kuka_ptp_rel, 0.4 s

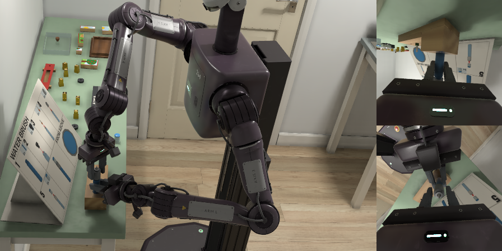R joints 116 -13 -123 80 -55 32 -118, 456 104 139, 0 -1 -100, 83 55 -1, 34. L joints -18 37 -6 119 -37 -7 30, 455 106 88, 59 -71 -38, 77 64 0, 21. Torso joints 746. Base. Camera 645 1352 1298, -28 -75 -60, -96 26 12

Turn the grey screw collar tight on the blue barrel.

R: PTP_REL {A1 -0.02, A2 -0.02, A3 0.08, A4 0.03, A5 -0.13, A6 -0.01, A7 0.34}
R: GRIP(2.2)
L: GRIP(14.9)
